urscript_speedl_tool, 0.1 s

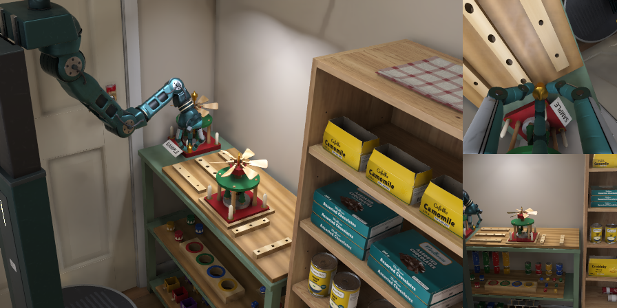R -120 1093 1966, 0 100 0, -89 0 46, 22, tips 0 -20 152, 18 10 152, -15 8 152. Base. Camera 1193, 2 50 87, 100 -4 0

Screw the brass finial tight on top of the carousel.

speedl(in_tool([-0.001, -0.001, -0.094, 0.00, 0.00, 0.00]), a=5)
rq_move(243)
set_thumb([0.000, 0.000, 0.000])
set_index([0.000, 0.000, 0.000])
set_middle([0.000, 0.000, 0.000])
set_base([0.000, 0.000, 0.00])
